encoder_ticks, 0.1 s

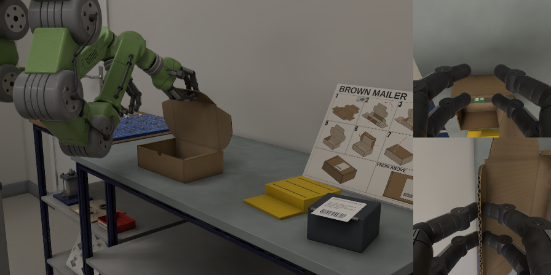R joints -33 -29 66 96 124 99 -8, 536 -26 245, 83 3 -56, -56 -2 -83, 0, tips 18 -7 144, 18 6 145, -18 6 145, -18 -7 145. L joints 23 -10 84 41 97 -161 -120, 501 275 154, 9 -38 -92, 100 3 9, 23, tips 19 20 146, 18 -20 146, -18 -20 146, -18 20 146. Torso joints 756. Base. Camera -387 -1193 462, 63 74 -23, 76 -64 -1
1668,1719,2802,3138,3456,3171,1962,0,18,-7,144,18,6,145,-18,6,145,-18,-7,145,2312,1937,3006,2520,3151,216,686,23,19,20,146,18,-20,146,-18,-20,146,-18,20,146,756,0,0,2048

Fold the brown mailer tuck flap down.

1658,1697,2748,3167,3466,3101,2020,0,18,9,135,18,-21,129,-18,-20,129,-18,20,129,2311,1939,3005,2519,3150,216,687,23,19,20,146,18,-20,146,-18,-20,146,-18,20,147,755,0,0,2048
